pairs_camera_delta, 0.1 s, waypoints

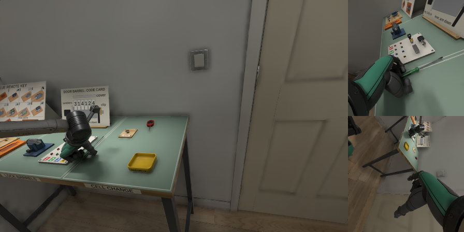R 368 56 139, 30 61 73, -88 -12 45, 72, tips 15 -12 123, 15 105 124, 6 44 74, -10 40 66, -21 39 60. L -351 159 563, 14 72 68, 99 -4 -16, 10, tips 18 -29 107, 18 -65 108, 6 -43 74, -9 -40 66, -21 -39 59. Base. Head 27 13. Camera 1213, -12 -89 -44

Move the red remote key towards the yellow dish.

R: position x=+0 y=+0 z=+0 rotation rx=+0.0 ry=+0.1 rz=-0.1 grip=+1 thumb thumb_x=+0 thumb_y=+0 thumb_z=+0 index index_x=+0 index_y=+0 index_z=+1 middle middle_x=+0 middle_y=+0 middle_z=+0 ring ring_x=+1 ring_y=+0 ring_z=+1 little little_x=-1 little_y=+0 little_z=+1 | L: position x=+3 y=+0 z=+0 rotation rx=+0.3 ry=+0.0 rz=-0.1 grip=-1 thumb thumb_x=+0 thumb_y=+0 thumb_z=+0 index index_x=+0 index_y=-1 index_z=+0 middle middle_x=+0 middle_y=+0 middle_z=+0 ring ring_x=+0 ring_y=+0 ring_z=+0 little little_x=+0 little_y=+0 little_z=+0 | base forward=+0 left=+0 turn_left=+0.0
